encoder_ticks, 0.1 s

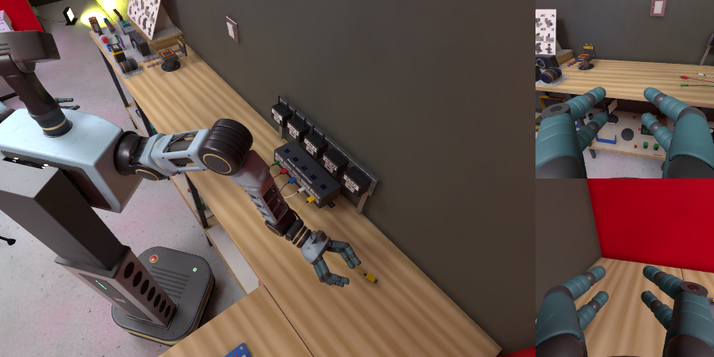R joints 14 129 -99 111 19 -63 -100, -29 -788 1059, -36 -91 -22, -93 37 -3, 44, tips 19 -30 131, 19 30 131, -19 29 131, -19 -30 131. L joints -11 124 -55 124 75 60 96, 396 361 1035, 83 -52 -21, -53 -85 0, 44, tips 19 30 131, 19 -30 131, -19 -30 131, -19 30 131. Torso joints 754. Base. Camera -380 -666 1852, 60 16 -79, 25 -97 0
2207,3515,917,3306,2260,1331,909,44,19,-30,131,19,30,131,-19,29,131,-19,-30,131,1925,3455,1424,3457,2901,2733,3141,44,19,30,131,19,-30,131,-19,-30,131,-19,30,131,754,0,0,2048

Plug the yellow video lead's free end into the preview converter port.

2203,3505,910,3307,2253,1320,901,44,19,-31,131,19,29,131,-19,29,131,-19,-30,131,1924,3453,1425,3455,2900,2733,3140,44,19,31,131,19,-31,131,-19,-30,131,-19,30,131,755,0,0,2048
